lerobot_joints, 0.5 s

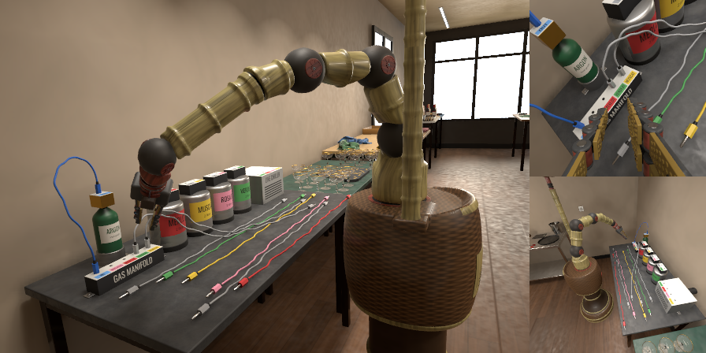R joints -54 25 55 40 -52 63 -45, 623 478 968, 63 -33 -70, -70 -63 -33, 28. Torso joints 209. Base. Camera -141 1105 1265, 50 -84 -21, -87 -50 -6
{"j1.pos": -53.6, "j2.pos": 24.9, "j3.pos": 55.4, "j4.pos": 39.9, "j5.pos": -51.8, "j6.pos": 63.2, "j7.pos": -44.6, "grip.pos": 21, "t1.pos": 209.3, "forward.pos": 0.0, "left.pos": 0.0, "turn_left.pos": 0.0}

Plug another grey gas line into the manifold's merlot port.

{"j1.pos": -44.7, "j2.pos": 46.8, "j3.pos": 36.8, "j4.pos": 26.6, "j5.pos": -16.5, "j6.pos": 68.0, "j7.pos": -51.2, "grip.pos": 21, "t1.pos": 209.2, "forward.pos": 0.0, "left.pos": 0.0, "turn_left.pos": 0.0}
